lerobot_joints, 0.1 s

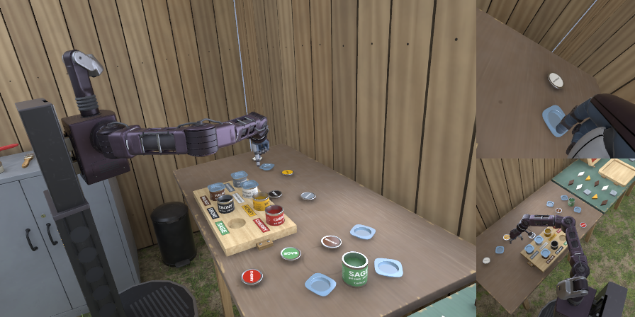R joints 93 62 -98 83 112 -53 -34, 549 -278 916, -1 0 -100, 68 73 -1, 47, tips 12 -1 104, 12 79 105, 5 37 62, -8 34 55, -18 33 50. Torso joints 604. Base. Camera -158 -1182 1374, 52 77 -36, 79 -59 -12
{"j1.pos": 92.9, "j2.pos": 62.0, "j3.pos": -98.2, "j4.pos": 82.9, "j5.pos": 111.8, "j6.pos": -52.5, "j7.pos": -33.7, "grip.pos": 58, "thumb_x.pos": 12.5, "thumb_y.pos": -1.4, "thumb_z.pos": 104.3, "index_x.pos": 12.2, "index_y.pos": 79.4, "index_z.pos": 105.1, "middle_x.pos": 5.1, "middle_y.pos": 36.6, "middle_z.pos": 62.0, "ring_x.pos": -8.2, "ring_y.pos": 33.5, "ring_z.pos": 55.3, "little_x.pos": -17.9, "little_y.pos": 33.0, "little_z.pos": 49.7, "t1.pos": 604.0, "forward.pos": 0.0, "left.pos": 0.0, "turn_left.pos": 0.0}

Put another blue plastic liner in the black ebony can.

{"j1.pos": 92.7, "j2.pos": 53.1, "j3.pos": -100.4, "j4.pos": 77.8, "j5.pos": 104.0, "j6.pos": -46.7, "j7.pos": -17.8, "grip.pos": 58, "thumb_x.pos": 12.5, "thumb_y.pos": -1.3, "thumb_z.pos": 104.3, "index_x.pos": 12.2, "index_y.pos": 79.6, "index_z.pos": 105.1, "middle_x.pos": 5.2, "middle_y.pos": 36.6, "middle_z.pos": 62.1, "ring_x.pos": -8.3, "ring_y.pos": 33.6, "ring_z.pos": 55.4, "little_x.pos": -17.7, "little_y.pos": 33.0, "little_z.pos": 49.7, "t1.pos": 604.0, "forward.pos": 0.0, "left.pos": 0.0, "turn_left.pos": 0.0}
